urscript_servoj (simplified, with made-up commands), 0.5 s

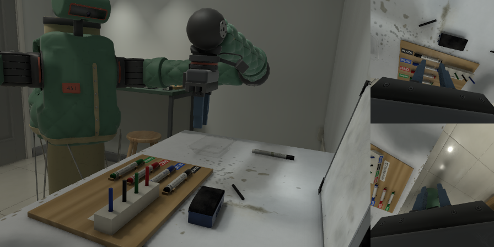R joints 97 54 -77 107 99 -106 61, 729 -296 238, 0 0 -100, -12 -99 0, 26. L joints 96 41 -82 99 95 -101 -79, 798 171 183, 0 0 -100, 68 -73 0, 32. Torso joints 455. Base. Camera 1359 -172 320, -86 46 -22, 46 89 5
right: servoj([1.6908, 0.9503, -1.3398, 1.8672, 1.7328, -1.8569, 1.0641])
right: rq_move(195)
left: servoj([1.6682, 0.7157, -1.4321, 1.7221, 1.6667, -1.7544, -1.3747])
left: rq_move(180)
set_torso([0.455])
set_base([0.000, 0.000, 0.0000])

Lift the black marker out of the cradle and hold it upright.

right: servoj([1.8669, 0.7493, -1.4827, 1.7487, 1.8276, -1.8066, 1.3733])
left: servoj([1.6038, 0.7021, -1.4342, 1.7837, 1.6219, -1.7101, -2.3608])
set_base([0.000, 0.000, -0.0001])
